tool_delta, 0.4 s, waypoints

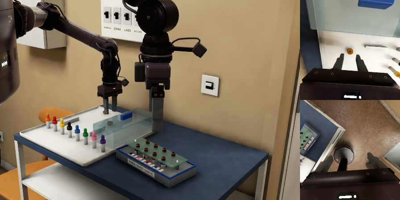R 16 265 700, 0 100 0, 5 0 -100, 110. L -170 540 1483, 0 100 0, -64 0 -77, 38. Base. Camera 620, 1 31 95, 100 -2 0

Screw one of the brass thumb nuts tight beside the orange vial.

R500501500500500500500 L498501560500500499500 B500500500
